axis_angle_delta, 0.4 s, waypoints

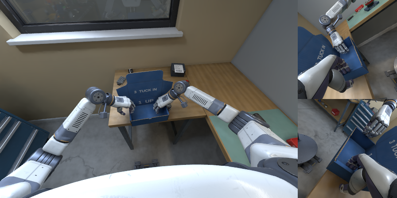R 491 -151 880, 1 -8 -100, -6 99 -8, 61, tips 15 9 124, 21 86 125, 3 84 125, -13 85 121, -28 87 109. L 463 81 948, 2 -4 -100, -20 98 -5, 25, tips 15 -25 124, 21 -65 124, 4 -65 122, -12 -69 122, -27 -71 109. Base. Head -7 52. Camera 117 -9 1504, 61 -7 -79, -12 -99 0

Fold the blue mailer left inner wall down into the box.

right position: 0.1 -0.4 -0.3; rotation: -0.71 0.40 0.58 1.7; gripper: 5.2; thumb: 0.0 0.5 0.0; index: 0.1 -0.7 0.0; middle: 0.1 -0.4 0.0; ring: 0.0 -0.5 0.0; little: 0.0 -0.5 0.0
left position: 0.0 0.6 -2.4; rotation: 0.79 0.61 0.01 3.0; gripper: 3.3; thumb: 0.0 0.1 0.1; index: 0.1 -0.8 0.3; middle: 0.0 -0.8 0.6; ring: 0.0 0.0 0.0; little: 0.0 -0.1 0.0
base: 0.0 0.0 0.0
